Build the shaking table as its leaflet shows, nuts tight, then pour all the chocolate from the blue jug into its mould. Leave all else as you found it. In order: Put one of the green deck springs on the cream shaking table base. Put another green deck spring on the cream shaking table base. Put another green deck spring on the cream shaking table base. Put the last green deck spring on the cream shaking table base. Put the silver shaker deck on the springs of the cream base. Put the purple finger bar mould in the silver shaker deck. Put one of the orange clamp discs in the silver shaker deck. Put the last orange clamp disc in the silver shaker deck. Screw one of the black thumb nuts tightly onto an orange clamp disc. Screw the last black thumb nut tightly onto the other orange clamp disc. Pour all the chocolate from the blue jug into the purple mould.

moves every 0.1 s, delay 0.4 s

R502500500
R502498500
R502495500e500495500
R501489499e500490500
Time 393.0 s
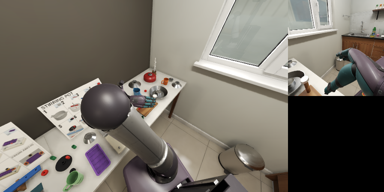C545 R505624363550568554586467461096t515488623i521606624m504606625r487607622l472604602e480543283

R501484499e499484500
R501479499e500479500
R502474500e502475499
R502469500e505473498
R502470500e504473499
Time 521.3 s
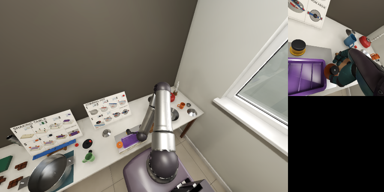C545 R494720348499600501498499600037t515521624i524573625m506573625r490540566l479539560e528597357

hold
hold
hold
hold
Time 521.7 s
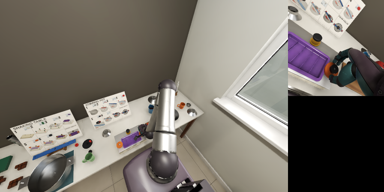C545 R495720347499600501457499590037t515521624i524573625m506573625r490540566l479539560e533591354

R500500498
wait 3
Rt500505500i500496500m500495500
Ri500495500
R500499499500502500500t500505500m500495500
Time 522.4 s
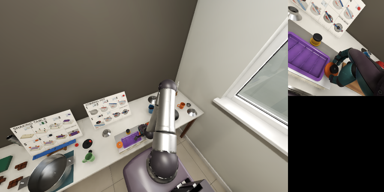C545 R495721347499600501457499590037t515521624i524573625m506573625r490540566l479539560e534591354

R500499499500504500500t500504500i500495500m500495500
R500499499500507500500t500504500i500495500m500495500
R500500499500512500500t500504500i500495500m500495500
R500500499500530500500t500501500i500499500m500499500
R500500499500550500500t501506498i499498499m500497498
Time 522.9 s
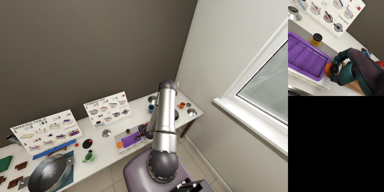C545 R495721347499600501458499591027t515526624i524568625m506568625r490540566l479539560e533591354

R501500499500564500500t502512497i499496499m500494498r500501498l500501498e481529510
R501500498500569499500t502516496i499494498m500492497r500500497l501500497
R501500498500570499500t502515496l501500497e494531508
R501500498499570499500t502515496m500492497r500500497l501501497
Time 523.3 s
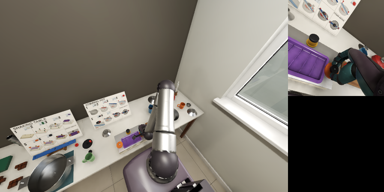C545 R494720347498600501473499596023t515527625i524564626m506566626r490540566l479539560e531593355

R501500498499571500500r500500497l501500497e509529504
R500500498499571500500i499494499l500500498
R500500497499570500500r500501497l500500498e519528501
R500500498499570500500
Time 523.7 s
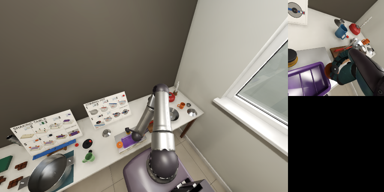C545 R495721348499600502549499587021t515528624i524563625m506565625r490540563l479539557e526602358

R500500498499570500500e528526497
R500500499499570500500t500514496i499494498r500501498l500501498
R500500499499570500500
R500500499500570500500e545518488
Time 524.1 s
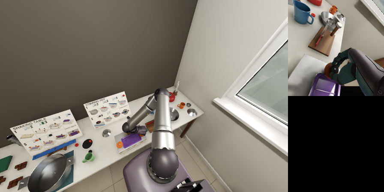C545 R495721347500600502598499521021t516529624i524564625m507565625r490540560l479539554e530612359

R500500499500570500500r500501499l500501499
R500499499500569500500
R500499499500569501500e558513473
R500500500500570501500r499501499
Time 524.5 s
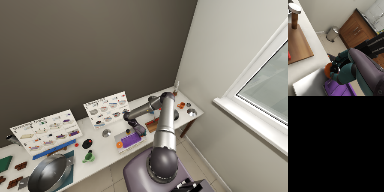C545 R495721347502600500574499432021t516529624i524564625m507565625r490541557l479540552e545621356

R500500500500570501500
R500500500500570500500
R500499500500570500500
R500499500500569500500
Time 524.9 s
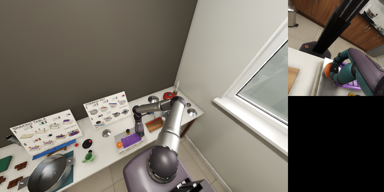C545 R495720347502600499509499400021t516528624i524564625m507565625r490542557l478541551e558624351

R500499499501566501500e537481464
R500500499501562501500
R500500499501556501500
R499500498500548501500
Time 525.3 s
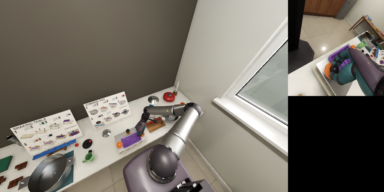C545 R494721347501600498431499427021t516528624i524564625m507565625r490543556l478541551e578625338

R498499498500541501500e425421547
R499499499500539501500
R499499501501545500500
R500499501501552499500t504516496i499497499
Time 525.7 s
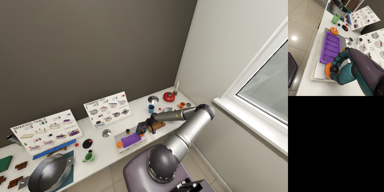C545 R494721347500600499400500495021t515529624i524564625m507565625r490543556l478541551e586614330

R502500500501545497500
R503500500501527497500
R502500499501511498500
hold
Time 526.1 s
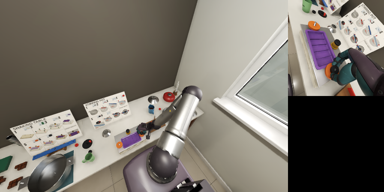C545 R494721347497600498411498545021t513527624i524562625m506565625r490543556l478541551e562592344

hold
Rt501514496i499494498
R501500499500498499500t500507499i500497500m500496499
R501500499500493500500t500499500i500501500m500501500
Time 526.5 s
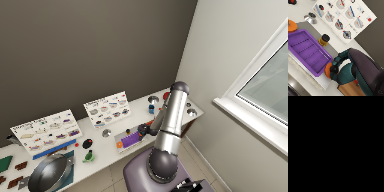C545 R495721347498600500435499576021t516528624i524564625m506565625r490543556l478541551e550591350

R500499499500477500500t500497500i500502500m500502500
R499499499500460501500t500496500i500504500m500504500
R500499499500452500500t499493500i500507500m500508500r500499502l500499501
R502500499500455500500t498494500m500506500r500499504l500499503
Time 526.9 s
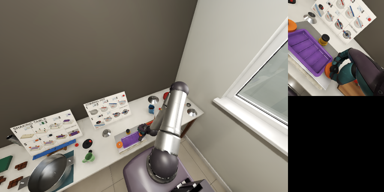C545 R495721347498600500434499575022t517528625i524564625m507566626r490543556l478541551e550591350

R504501501501460499500i500504500r501497505l501497504e590556453
R505501503501464499500t499499500i500502500r500499506l501499505e584573450
R504499504501461500500t500501500r500500504e563577456
R501497503501452501500r500500504l500500502e529566478
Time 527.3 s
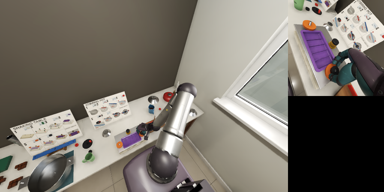C545 R494721346498600498406499535036t516521625i524571625m507573626r490542558l478541552e564592343

R499497501500443501500r500500502l500500502
R498498500500435501500r500500502
R498499499499431500500l501500502
R498499498499429500500r500500501
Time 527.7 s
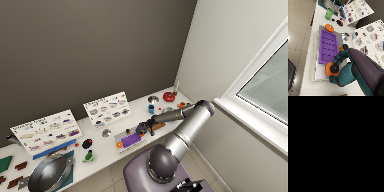C545 R495721347500600499400500495038t515520625i524573625m507573626r490541563l479539557e584610331

R498499498499428499500
R498499499500428499500
R499500499500427499500
R499500499500427499500e438493531
